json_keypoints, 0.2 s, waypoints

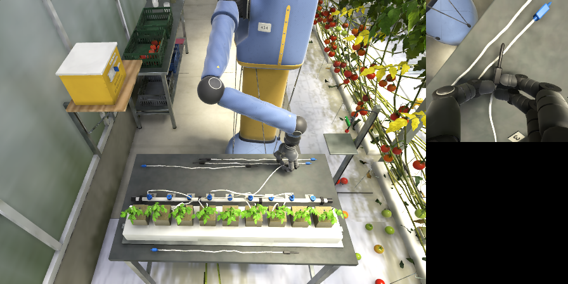R 604 134 807, 0 0 -100, 67 74 0, 2, tips 0 -15 158, 15 14 159, -15 5 160. Base. Camera 1507 -84 2056, -63 -13 -77, -15 99 -4
{"arm": {"points": [603.9, 134.4, 927.4, 596.9, 126.3, 807.4, 611.6, 142.6, 807.4], "thumb": [0.0, -15.0, 158.2], "index": [15.2, 14.1, 159.4], "middle": [-15.2, 4.9, 159.6]}, "base": [0.0, 0.0, 0.000]}

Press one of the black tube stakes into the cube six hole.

{"arm": {"points": [608.9, 107.9, 954.7, 605.4, 100.1, 834.6, 618.5, 115.1, 834.9], "thumb": [0.0, -12.9, 157.1], "index": [15.2, 11.5, 158.8], "middle": [-15.2, 2.9, 158.5]}}
